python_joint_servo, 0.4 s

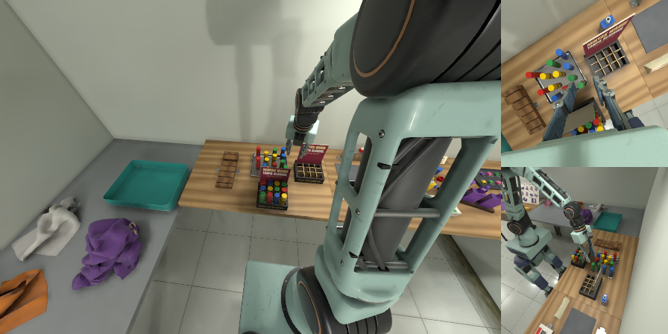R joints -19 16 -16 116 -2 33 20, 521 14 188, 28 -7 -96, -24 -97 0, 42. Torso joints 397. Base. Camera -3 144 680, 65 7 -76, 11 -99 0
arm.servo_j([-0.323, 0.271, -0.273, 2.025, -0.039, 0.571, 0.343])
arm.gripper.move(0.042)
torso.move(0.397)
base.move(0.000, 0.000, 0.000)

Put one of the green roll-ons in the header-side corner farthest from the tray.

arm.servo_j([-0.492, 0.330, -0.332, 2.117, -0.137, 0.446, 0.679])
arm.gripper.move(0.031)
